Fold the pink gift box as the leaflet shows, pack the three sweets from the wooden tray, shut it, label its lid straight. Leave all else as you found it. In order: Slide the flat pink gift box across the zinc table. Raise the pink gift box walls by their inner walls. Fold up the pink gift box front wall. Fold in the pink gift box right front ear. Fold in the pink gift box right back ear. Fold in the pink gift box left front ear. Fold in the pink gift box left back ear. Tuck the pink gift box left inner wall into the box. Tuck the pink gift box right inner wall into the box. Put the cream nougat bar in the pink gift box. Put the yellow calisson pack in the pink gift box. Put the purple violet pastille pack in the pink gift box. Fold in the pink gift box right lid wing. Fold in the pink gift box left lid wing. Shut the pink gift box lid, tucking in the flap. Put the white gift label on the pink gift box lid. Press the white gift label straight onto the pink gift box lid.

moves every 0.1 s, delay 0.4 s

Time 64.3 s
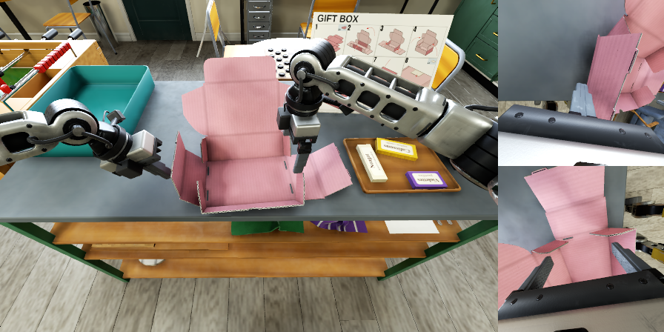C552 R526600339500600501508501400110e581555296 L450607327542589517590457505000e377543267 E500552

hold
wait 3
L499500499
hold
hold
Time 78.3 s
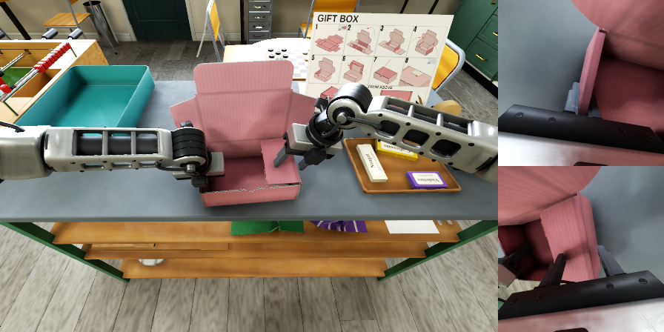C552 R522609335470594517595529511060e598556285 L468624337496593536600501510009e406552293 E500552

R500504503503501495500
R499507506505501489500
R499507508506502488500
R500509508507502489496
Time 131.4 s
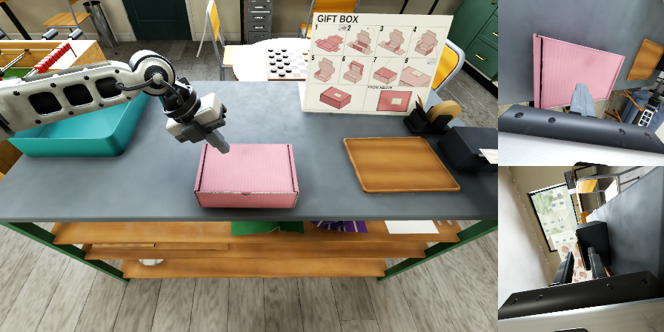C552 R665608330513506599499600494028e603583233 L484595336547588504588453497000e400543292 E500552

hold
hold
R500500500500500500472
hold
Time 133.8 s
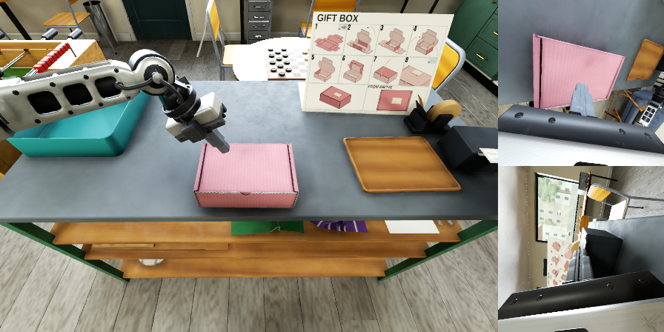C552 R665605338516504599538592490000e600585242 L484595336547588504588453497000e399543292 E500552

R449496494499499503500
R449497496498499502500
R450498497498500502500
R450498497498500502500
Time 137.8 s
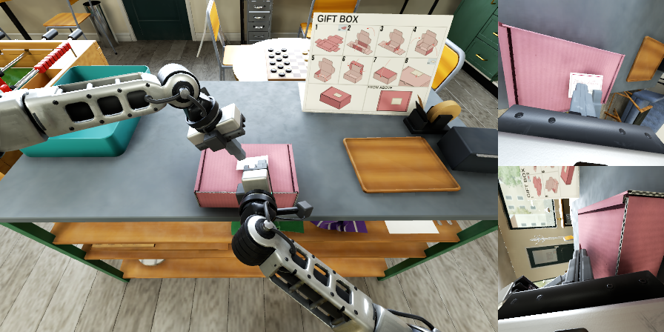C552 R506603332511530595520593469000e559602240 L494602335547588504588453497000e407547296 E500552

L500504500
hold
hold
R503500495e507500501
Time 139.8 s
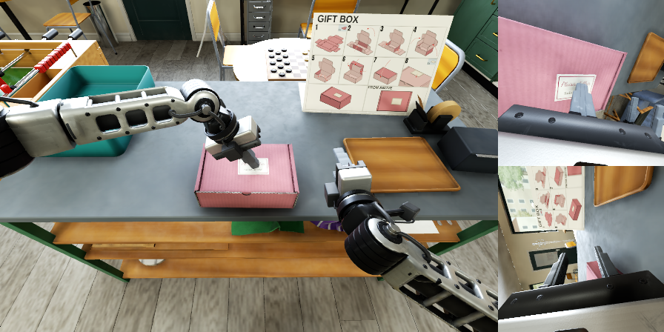C552 R550595328510530595520593469050e603584233 L502607334548588504588453497000e413550298 E500552

L510516500
L501514500
hold
hold
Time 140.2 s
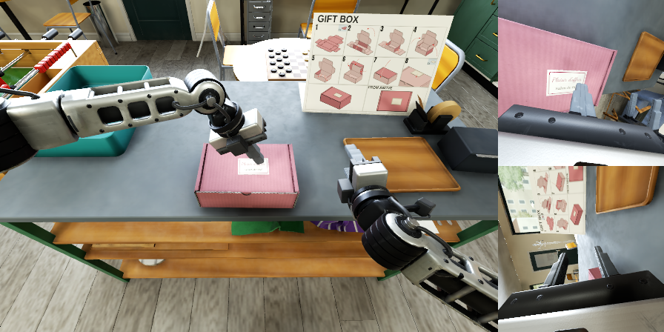C552 R554594328510530595520593469050e606581232 L506603334547588504588453497000e416548300 E500552

hold
hold
L500492500
L498481499500500500510
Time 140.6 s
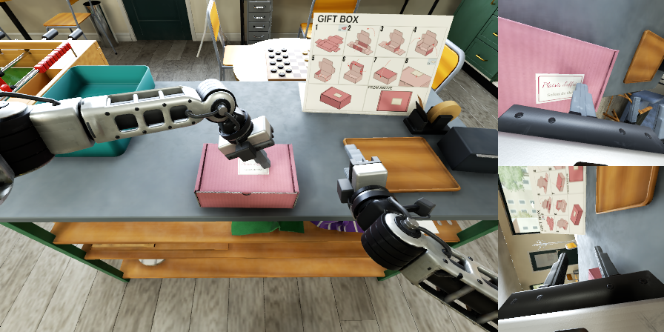C552 R554594328510530595520593469050e605581232 L509607334548588504588452497000e419550300 E500552

L488472498
L476472495500500500507
L466479492e468485489
L459487491500500500508
L457490491
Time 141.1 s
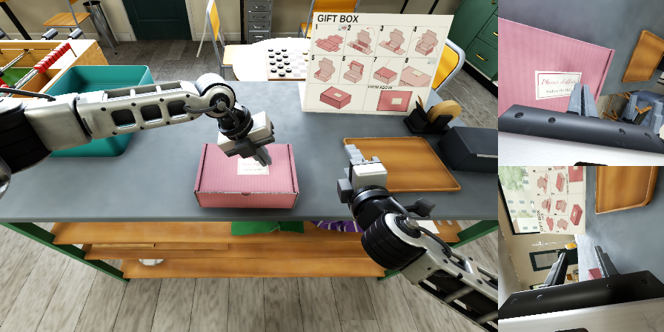C552 R554594328510530595520593469050e605581232 L509603334548588504588452497010e418548300 E500552

L457490491499500500509
L457490491
L457490490500500501508
L457490490
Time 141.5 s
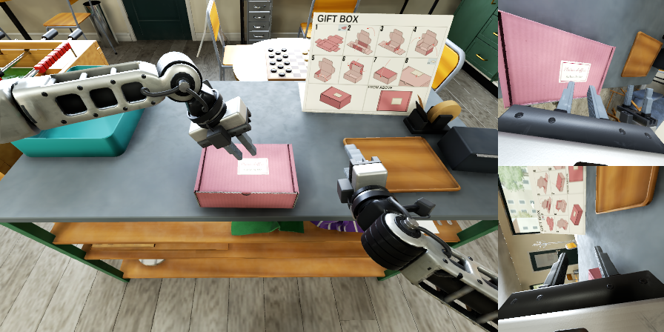C552 R554594328510530595520593469050e605581232 L494594331548588504588452497025e404543295 E500552

L457490490499500500508
L457490491
L460491492
L476495494
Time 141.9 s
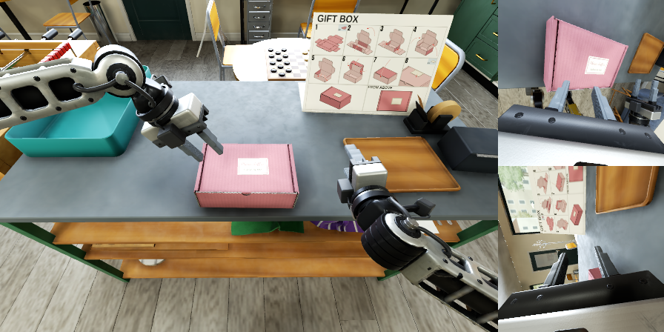C552 R554594328510530595520593469050e605581232 L475589327547588505588453497042e389540284 E500552

L493499498
hold
hold
hold
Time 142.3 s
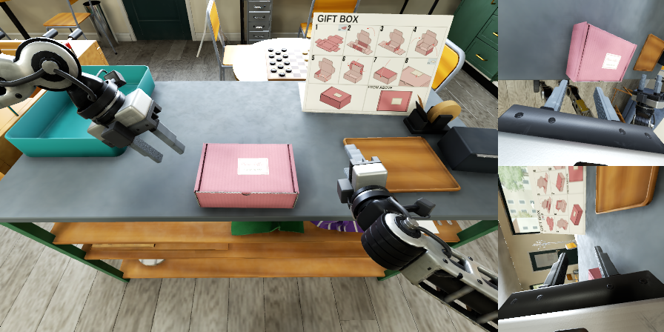C552 R554594328510530595520593469050e605581232 L456584323548588504588452498050e378536270 E500552

hold
hold
hold
hold
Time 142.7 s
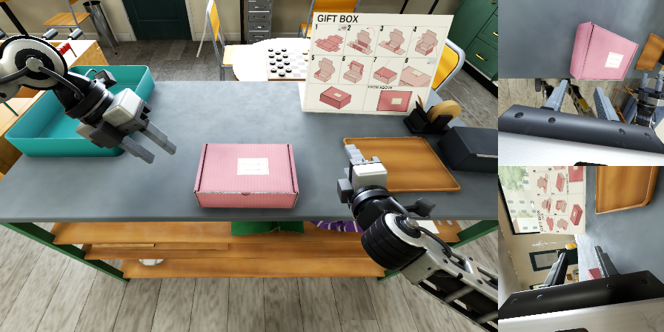C552 R554594328510530595520593469050e605581232 L454584322547588504588453498050e377536269 E500552

hold
hold
hold
hold
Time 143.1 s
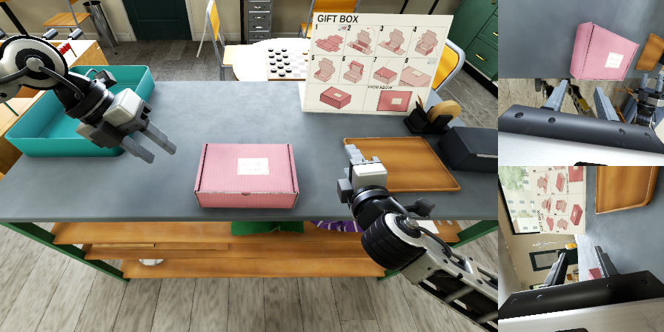C552 R554594328510530595520593469050e605581232 L454584322547588504588453498050e377536269 E500552

hold
hold
hold
hold
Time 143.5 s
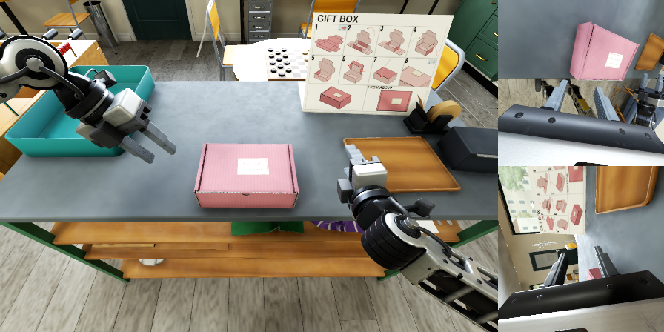C552 R554594328510530595520593469050e605581232 L454584322547588504588453498050e377536269 E500552

done
